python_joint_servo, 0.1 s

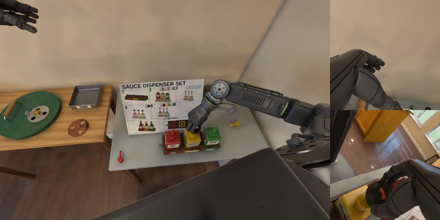R joints 18 67 -40 111 98 -70 -80, 346 -252 201, 0 0 -100, -27 96 0, 41, tips 13 12 104, 20 65 105, 6 66 105, -9 36 47, -18 35 42. L joints 75 52 -43 106 82 -65 75, 561 143 611, 7 -81 -58, -99 -11 2, 81, tips 13 10 103, 18 -89 104, 3 -89 105, -11 -90 102, -24 -88 86. Torso joints 929. Base. Head -20 56. Camera 120 -25 767, 52 -19 -83, -34 -94 0
right.servo_j([0.313, 1.161, -0.705, 1.931, 1.719, -1.225, -1.402])
right.gripper.move(0.041)
right.move_thumb(0.013, 0.012, 0.104)
right.move_index(0.020, 0.065, 0.105)
right.move_middle(0.006, 0.066, 0.105)
right.move_ring(-0.009, 0.036, 0.047)
right.move_little(-0.018, 0.035, 0.042)
left.servo_j([1.304, 0.916, -0.749, 1.845, 1.435, -1.133, 1.301])
left.gripper.move(0.081)
left.move_thumb(0.013, 0.010, 0.103)
left.move_index(0.018, -0.089, 0.104)
left.move_middle(0.003, -0.089, 0.105)
left.move_ring(-0.011, -0.090, 0.102)
left.move_little(-0.024, -0.088, 0.086)
torso.move(0.929)
base.move(0.000, 0.000, 0.000)
head.move(-0.349, 0.976)

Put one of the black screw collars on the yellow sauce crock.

right.servo_j([0.295, 1.120, -0.735, 1.872, 1.685, -1.197, -1.447])
right.gripper.move(0.026)
right.move_thumb(0.014, 0.026, 0.102)
right.move_index(0.020, 0.060, 0.105)
right.move_middle(0.005, 0.057, 0.103)
right.move_little(-0.018, 0.034, 0.043)
